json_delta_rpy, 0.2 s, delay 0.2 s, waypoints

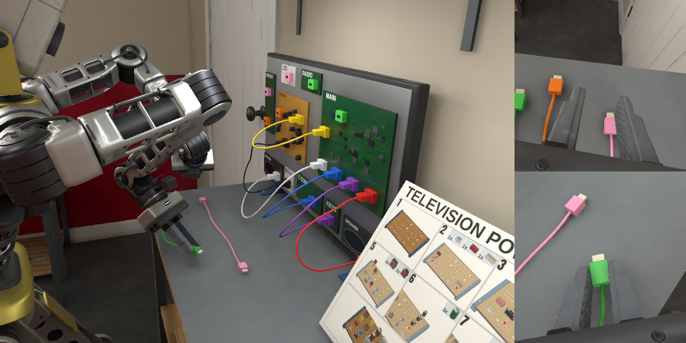R 335 -105 44, 41 -58 -71, -82 -58 0, 17. L 463 186 100, 24 73 -64, 95 -32 0, 30. Base. Camera 21 -874 524, 50 79 -35, 85 -53 1

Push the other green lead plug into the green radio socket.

{"right": {"position": {"x": 7.0, "y": 2.3, "z": 2.6}, "rotation": {"roll": 0.0, "pitch": -0.1, "yaw": 9.5}, "grip": 0.00}, "left": {"position": {"x": -46.8, "y": 5.9, "z": -23.6}, "rotation": {"roll": 0.0, "pitch": 0.1, "yaw": 0.1}}, "base": {"forward": 0.0, "left": -0.1, "turn_left": 0.0}}
